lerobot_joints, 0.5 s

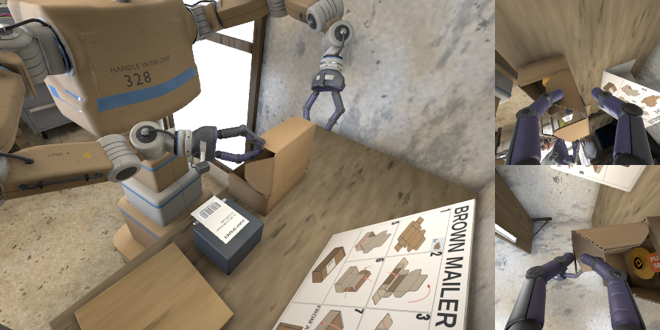R joints 73 43 -104 122 29 -35 -113, 492 -54 1040, 76 65 -8, -12 2 -99, 9, tips 0 -13 146, 0 12 146. L joints 117 24 -122 66 -43 40 -47, 565 170 1023, 20 -49 -85, 92 -20 33, 43, tips 0 30 146, 0 -30 146. Torso joints 473. Base. Camera 694 -440 1357, -38 65 -65, 83 55 7
{"right_j1.pos": 73.3, "right_j2.pos": 42.7, "right_j3.pos": -103.8, "right_j4.pos": 122.2, "right_j5.pos": 28.8, "right_j6.pos": -35.3, "right_j7.pos": -112.8, "right_grip.pos": 7, "right_thumb_x.pos": 0.0, "right_thumb_y.pos": -13.1, "right_thumb_z.pos": 146.2, "right_index_x.pos": 0.0, "right_index_y.pos": 12.3, "right_index_z.pos": 146.3, "left_j1.pos": 116.7, "left_j2.pos": 24.1, "left_j3.pos": -122.4, "left_j4.pos": 65.7, "left_j5.pos": -42.6, "left_j6.pos": 40.3, "left_j7.pos": -46.9, "left_grip.pos": 34, "left_thumb_x.pos": 0.0, "left_thumb_y.pos": 30.4, "left_thumb_z.pos": 146.3, "left_index_x.pos": 0.0, "left_index_y.pos": -29.6, "left_index_z.pos": 146.3, "t1.pos": 473.1, "forward.pos": 0.0, "left.pos": 0.0, "turn_left.pos": 0.0}

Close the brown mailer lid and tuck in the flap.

{"right_j1.pos": 95.6, "right_j2.pos": 49.5, "right_j3.pos": -104.4, "right_j4.pos": 132.9, "right_j5.pos": -10.7, "right_j6.pos": -41.9, "right_j7.pos": -61.5, "right_grip.pos": 36, "right_thumb_x.pos": 0.0, "right_thumb_y.pos": -30.9, "right_thumb_z.pos": 145.6, "right_index_x.pos": 0.0, "right_index_y.pos": 30.6, "right_index_z.pos": 146.3, "left_j1.pos": 116.6, "left_j2.pos": 24.2, "left_j3.pos": -122.3, "left_j4.pos": 65.8, "left_j5.pos": -42.5, "left_j6.pos": 40.2, "left_j7.pos": -47.0, "left_grip.pos": 34, "left_thumb_x.pos": 0.0, "left_thumb_y.pos": 30.5, "left_thumb_z.pos": 146.3, "left_index_x.pos": 0.0, "left_index_y.pos": -29.9, "left_index_z.pos": 146.3, "t1.pos": 473.4, "forward.pos": -0.2, "left.pos": -0.1, "turn_left.pos": 0.0}
